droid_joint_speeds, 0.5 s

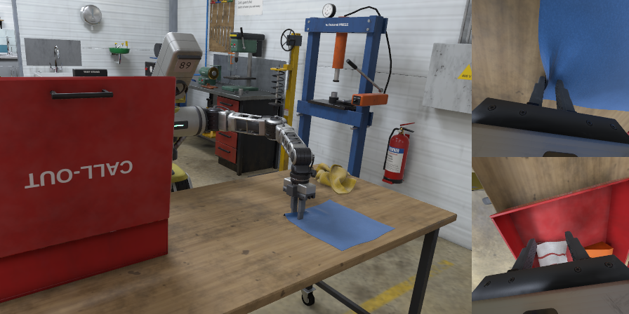R joints 107 84 -78 132 -79 104 -42, 317 -321 166, 20 -3 -98, 98 2 20, 57. L joints 92 29 -100 55 96 -81 -63, 594 238 13, 4 0 -100, 100 1 4, 22. Torso joints 295. Base. Camera 1470 -650 573, -78 55 -28, 56 83 5

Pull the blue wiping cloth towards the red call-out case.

[0.00, 0.00, 0.00, 0.00, 0.00, 0.00, 0.00, 0.48, 0.00, -0.01, 0.00, -0.02, -0.02, 0.02, -0.01, 0.87, 0.000, 0.000, 0.000, 0.000]
